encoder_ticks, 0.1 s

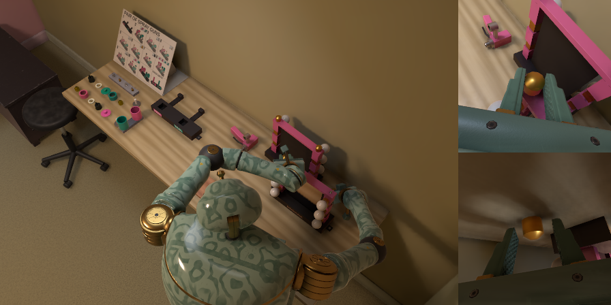R joints 55 35 -73 58 95 -32 -21, 629 -242 20, 53 40 -75, -60 80 0, 44. L joints 90 -4 -98 84 77 -127 -26, 558 -27 269, 77 31 -56, 37 -93 0, 24. Torso joints 368. Base. Camera -410 -199 1641, 54 23 -81, 34 -94 -3
2678,2448,1220,2703,3124,1684,1808,44,3066,2007,930,3007,2929,601,1751,24,368,0,0,2048

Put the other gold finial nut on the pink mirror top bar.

2678,2448,1221,2702,3125,1682,1807,44,3065,2008,929,3006,2930,603,1751,0,368,0,0,2048
